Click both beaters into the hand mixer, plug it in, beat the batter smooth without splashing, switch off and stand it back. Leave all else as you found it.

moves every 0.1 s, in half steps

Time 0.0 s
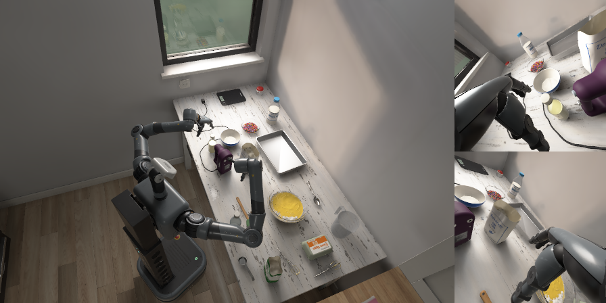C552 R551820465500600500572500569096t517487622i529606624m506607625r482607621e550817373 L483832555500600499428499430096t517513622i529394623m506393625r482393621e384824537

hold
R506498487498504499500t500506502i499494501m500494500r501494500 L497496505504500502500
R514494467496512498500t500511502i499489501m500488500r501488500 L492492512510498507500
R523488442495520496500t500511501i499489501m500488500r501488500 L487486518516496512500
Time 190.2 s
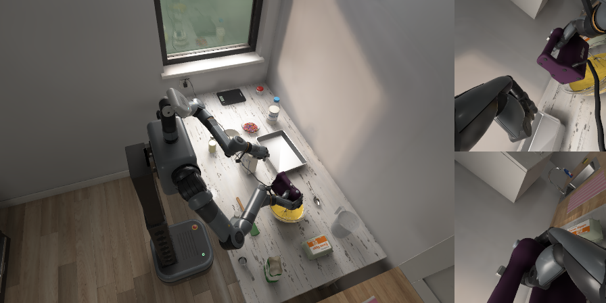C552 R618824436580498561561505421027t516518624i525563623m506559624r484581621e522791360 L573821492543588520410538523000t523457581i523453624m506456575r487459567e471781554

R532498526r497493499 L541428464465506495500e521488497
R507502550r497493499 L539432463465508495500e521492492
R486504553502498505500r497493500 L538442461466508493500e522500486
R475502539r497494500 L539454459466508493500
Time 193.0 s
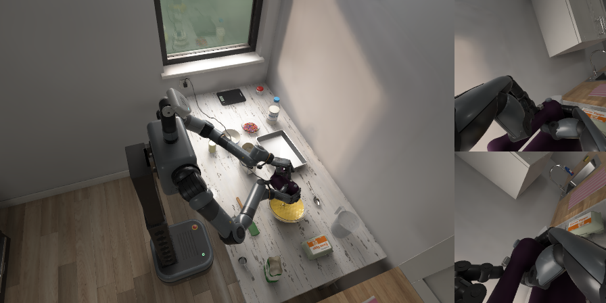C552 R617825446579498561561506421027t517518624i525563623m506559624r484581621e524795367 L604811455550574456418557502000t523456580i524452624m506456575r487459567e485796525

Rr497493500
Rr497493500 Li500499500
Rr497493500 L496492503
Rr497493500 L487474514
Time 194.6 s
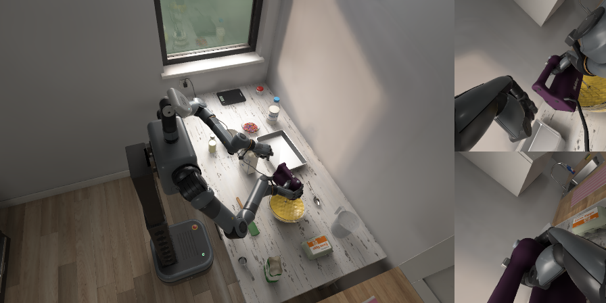C552 R621825453579498561561506421027t516518624i525563623m506559624r484581621e526795374 L576816489544589512411541521000t523457581i523453624m506456575r487459567e471780554

R458490522r497493500e494510504 L464556525527494504500
R447492515r497493500e489510495 L471542519521496503500
R448494498r497493500e486506482 L479526512514496502500
R460494472r497493499e485498466 L489510506
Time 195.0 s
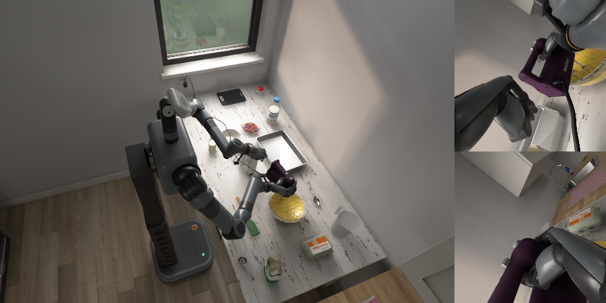C552 R611824456579498561561506421027t516518624i525563623m506560624r484581621e524797372 L571826495541587528410536524000t523457581i523453624m506456575r487459567e469783554

R477494454r497493499e486492458 L496502500502500501500
R489496448r497493500e488488459
R498496453r497493500e492486465
R506494459r497493500e498486472
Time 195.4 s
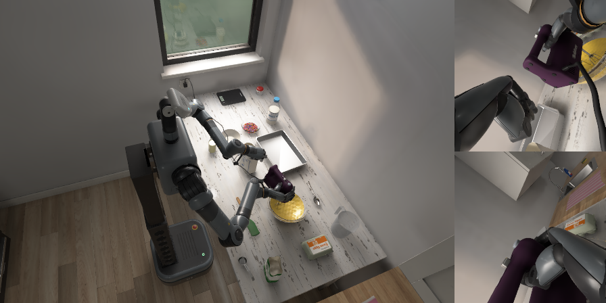C552 R609824446579498561561506421027t516518624i525563623m506560624r484581621e521795363 L570826495541587529409535524000t523457581i523453624m506456575r487459567e469782554

R513496464503500504500r497493500e501486478
R517494468r497493500e503486484
R523494469r497493500e506486487
R531496471r497493500e509486491
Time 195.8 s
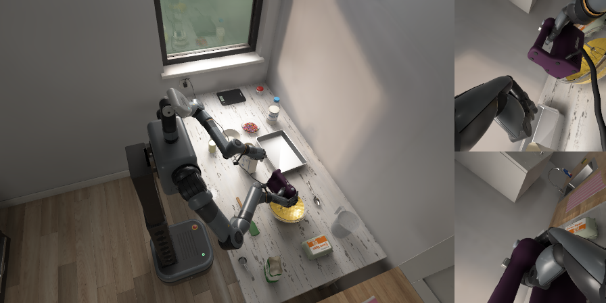C552 R613824439579497561561506421027t516518624i525563623m506560624r484581621e521792360 L570826495541587529409535524000t523457581i523453624m506456575r487459567e469782554

R538496476r497493500e513488500
R548496483r497493500e516490508
R547494498r497493500e520496518
R535494525r497493500e522502533
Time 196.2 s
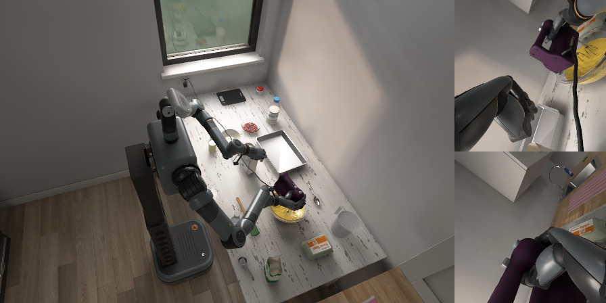C552 R623824436579497561561506421027t516518624i525563623m506560624r484581621e524791362 L570826495541587529409535524000t523457581i523453624m506456575r487459567e469782554

R518494546r497493500e521508541
R505494551r497493500e517508539
R494494546r497493500e512508532
R486494540r497493500e508508526
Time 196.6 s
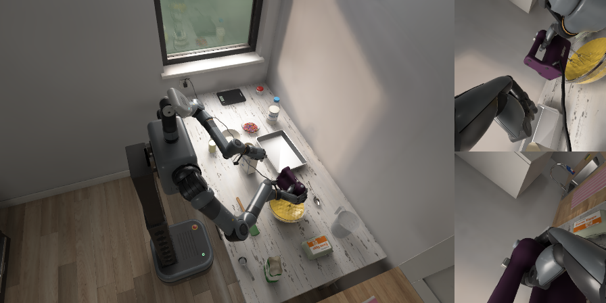C552 R625824446580497561561506421027t516518624i525563623m506560624r484581621e527793370 L570826495541587529409535524000t523457581i523453624m506456575r487459567e469782554

R482494534r497493500e504508520
R479494530r497493500e501508516
R472494531r497493500e499508513
R463494527r497493500e495508506
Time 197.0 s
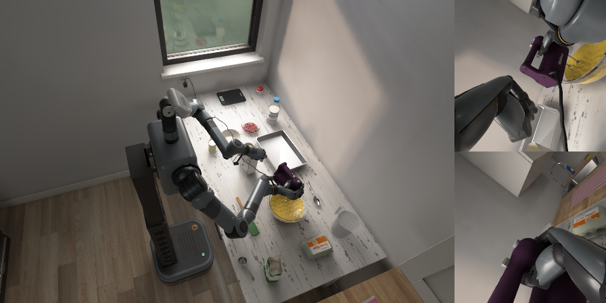C552 R622824452580498561561506421027t516518624i525563623m506560624r484581621e527795374 L570826495541587529409535524000t523457581i523453624m506456575r487459567e469782554

R455494521r497493500e492508498
R447494515r497493499e487510494
R447496499r497493499e485508484
R460496472r497493500e485498466
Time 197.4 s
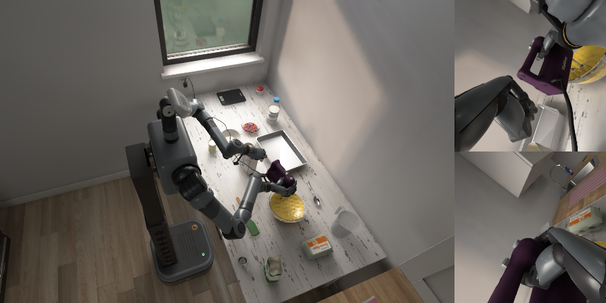C552 R611824456579498561561506421027t516518624i525563623m506560624r484581620e524797372 L570826495541587529409535524000t523457581i523453624m506456575r487459567e469782554

R476494453r497493500e485490456
R491496449r497493500e489488457
R500496453r497493500e495486464
R506494459r497493500e498486472
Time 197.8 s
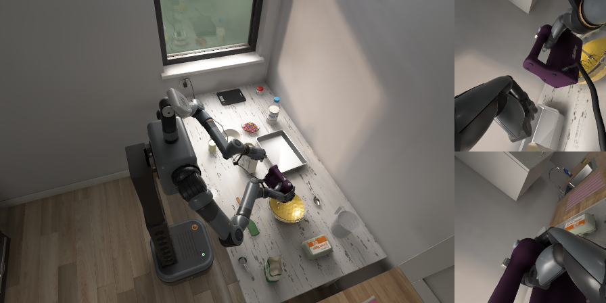C552 R608824447579498561561506421027t516518624i525563623m506560624r484581620e521795364 L570826495541587529409535524000t523457581i523453624m506456575r487459567e469783554

R513494464r497493500e499486478
R518496466t508534493r497493500e501486483
R517496473r497493500e503488488
R508496484r497493500e503492493
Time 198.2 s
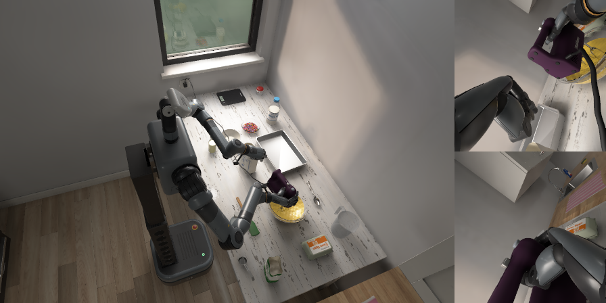C552 R612824439579497561561506421027t516518624i525563623m506560624r484581621e521792360 L570826495541587529409535524000t523457581i523453624m506456575r487459567e469782554

Rr497493500e504496497
Rr497493500
R497494501r497493500
Rr497493500
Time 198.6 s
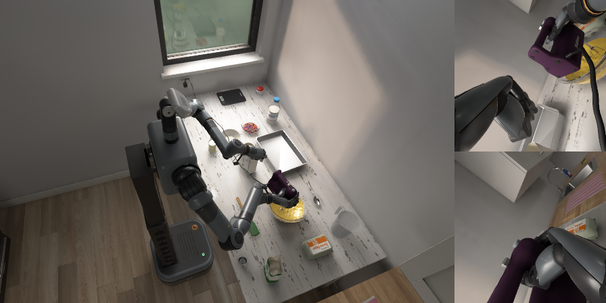C552 R613824439579498561561506421027t516518624i525563623m506560624r484581621e521792359 L570826495541587529409535524000t523457581i523453624m506456575r487459567e469783554

Rr497493500
Rr497493500
Rr497493500
Rt508534492r497493500
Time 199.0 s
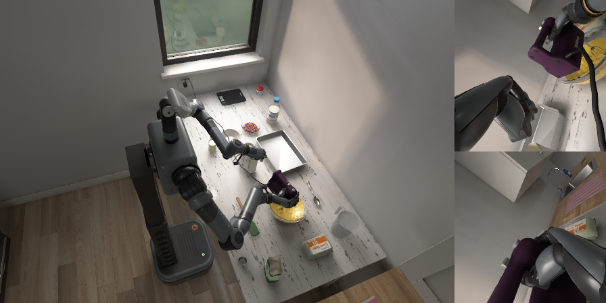C552 R613824439579498561561506421027t516518624i525563623m506560624r484581621e521792359 L570826495541587529409535524000t523457581i523453624m506456575r487459567e469783554

Rr497493500
R502496496r497493500
R518496486r497493500
R534496480r497493500
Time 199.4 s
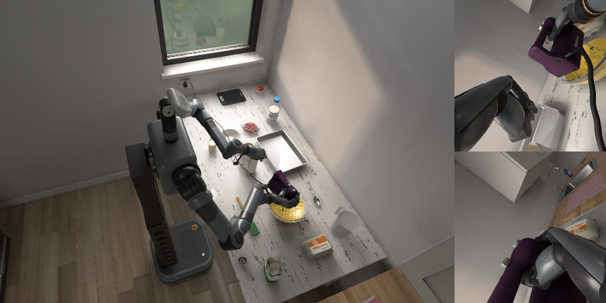C552 R614824438579498561561506421027t516518624i525563623m506560624r484581621e521791359 L570826495541587529409535524000t523457581i523453624m506456575r487459567e469783554

R548494483r497493500
R548494496r497493499
R536494521r497493499
R521494545r497493500e522506542
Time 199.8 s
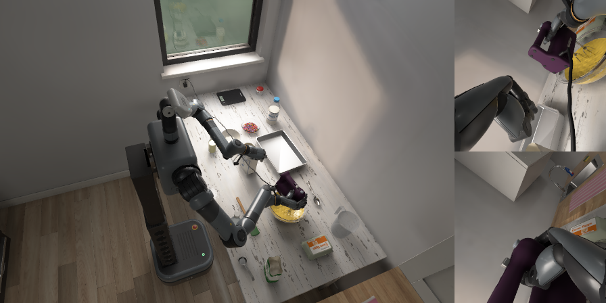C552 R624824437579497561561506421027t516518624i525563623m506560624r484581620e525791363 L571826495541587529409535524000t523457581i523453624m506456575r487459567e469783554

R507494552r497494500e519506540
R496494547r497494500e513506533
R486496540r497493500e508508526
R482494534r497493500e504508520
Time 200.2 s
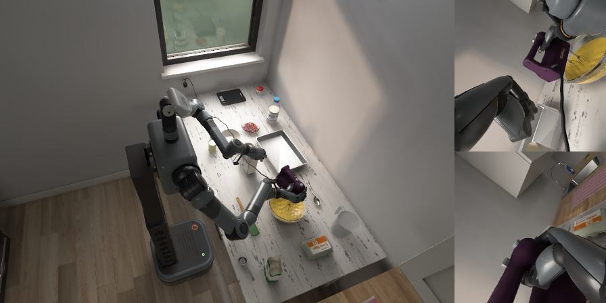C552 R625824447580498561561506421027t516518624i525563623m506560624r484581620e527793371 L570826495541587529409535524000t523457581i523453624m506456575r487459567e469782554

R477494529r497493500e501508516
R472494531r497493500e499508513
R465494528r497493500e497508507
R458494522r497493500e493508501
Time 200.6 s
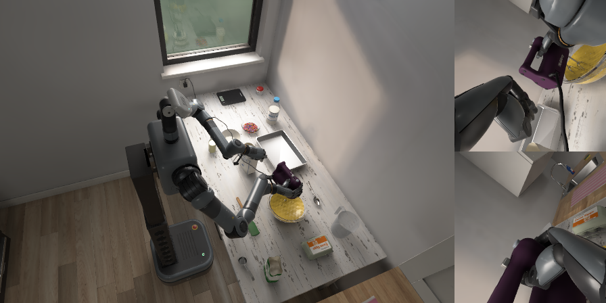C552 R620824454580498561561506421027t516518624i525563623m506560624r484581621e527795374 L570826495541587529409535524000t523457581i523453624m506456575r487459567e469783554

R448494516r497493500e487510494
R446494501r497493500e485508484
R456496475r497493500e485500466
R473496454r497493500e487490456
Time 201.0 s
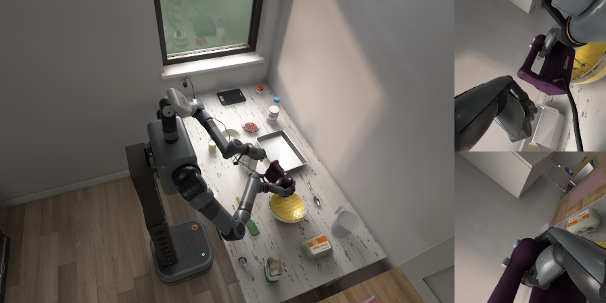C552 R609824455579498561561506421027t516518624i525563623m506560624r484581621e523797370 L570826495541587529409535524000t523457581i523453624m506456575r487459567e469783554

R489496448r497493500e489486457
R501494452r497493500e493486463
R506496459r497493500e496486471
R511496463r497493500e499486478
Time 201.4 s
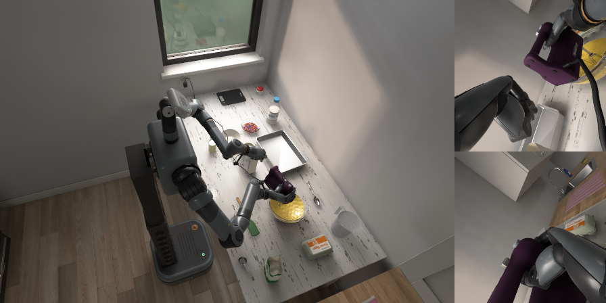C552 R609824444579498561561506421027t516518624i525563623m506560624r484581621e521794362 L570826495541587529409535524000t523457581i523453624m506456575r487459567e469783554

R516496466r497493499e502486481
R523494469r497493499e504486486
R529494472r497493500e508486493
R538496476r497494500e512488499
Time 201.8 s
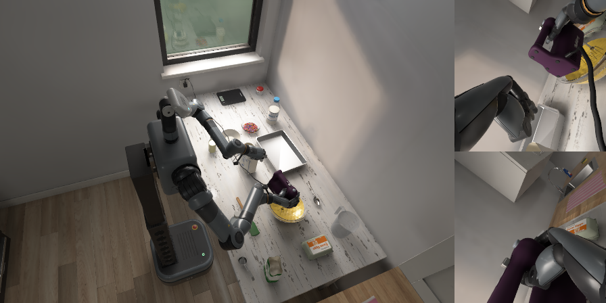C552 R614824438579498561561506421027t516518624i525563623m506560624r484581620e522791359 L570826495541587529409535524000t523457581i523453624m506456575r487459567e469782554

R546496482r497494500e517490506
R548496496r497493500e521494516
R537494524r497493500e522502533
R521494545r497493500e521508541
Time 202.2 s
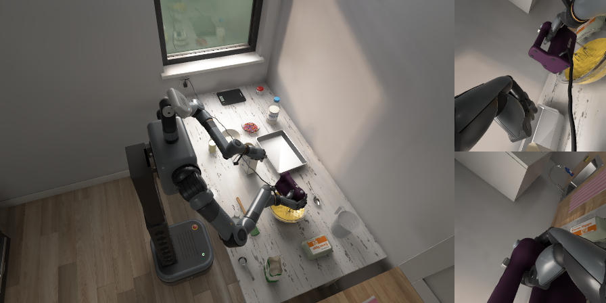C552 R624824438580497561561506421027t516518624i525563623m506560624r484581621e525791364 L570826495541587529409535524000t523457581i523453624m506456575r487459567e469782554

R505494551r497493500e517508539
R495494544r497493500e512508532
R488494541r497493500e506508525
R482494534r497493500e504508520
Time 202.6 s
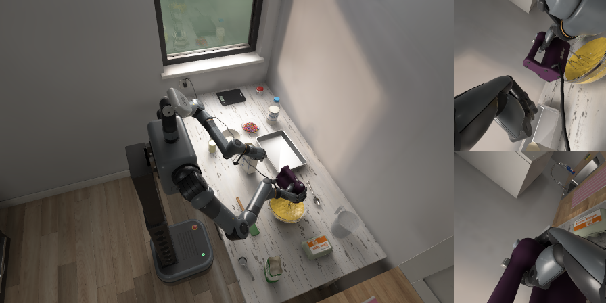C552 R625824448580498561561506421027t516518624i525563623m506560624r484581621e527793371 L570826495541587529409535524000t523457581i523453624m506456575r487459567e469782554

R477494531r497493500e504506515
R473494529r497493500
R465494528r497493500
R458494522r497493500
